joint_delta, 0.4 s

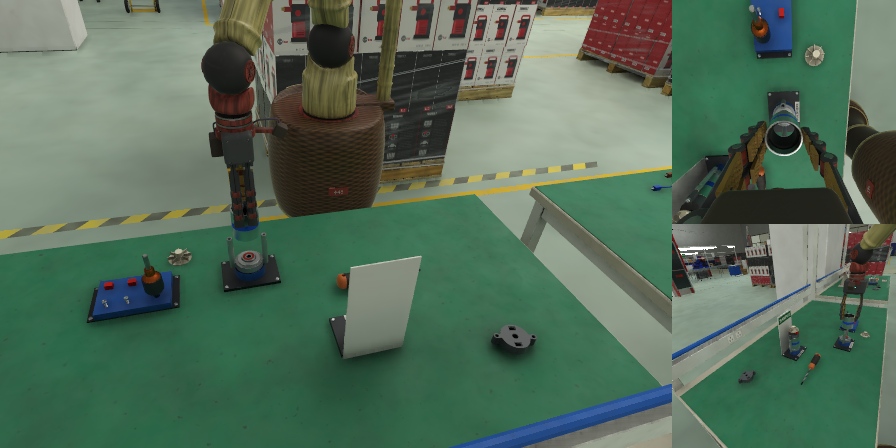R joints 30 13 30 94 0 43 56, 511 -276 181, 0 0 -100, -100 -6 0, 54. Torso joints 244. Base. Camera 1233 -266 677, -77 20 -60, 22 98 4

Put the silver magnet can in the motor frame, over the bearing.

R500515511497500477500491
